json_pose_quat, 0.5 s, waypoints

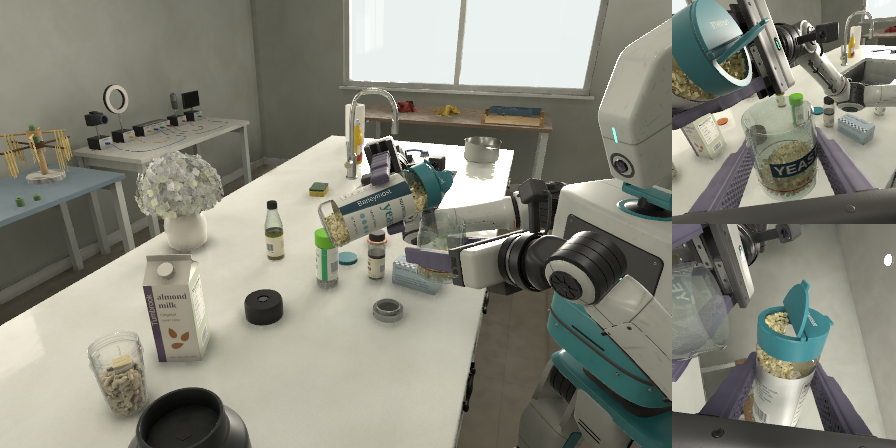R 578 11 453, 41 91 8, 27 -20 94, 62. L 487 -14 353, 16 -93 -34, -99 -17 0, 70. Base. Camera 818 550 686, -26 -87 -41, -96 30 -1
{"right": {"position": [0.578, 0.011, 0.453], "rotation": [0.032, 0.250, 0.630, 0.734], "gripper": 0.062}, "left": {"position": [0.487, -0.014, 0.353], "rotation": [0.369, 0.626, -0.529, 0.438], "gripper": 0.070}, "base": [0.000, 0.000, 0.000]}

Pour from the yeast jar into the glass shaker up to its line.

{"right": {"position": [0.577, 0.010, 0.455], "rotation": [-0.085, 0.381, 0.627, 0.675], "gripper": 0.053}, "left": {"position": [0.506, -0.070, 0.286], "rotation": [0.377, 0.617, -0.538, 0.433], "gripper": 0.062}}
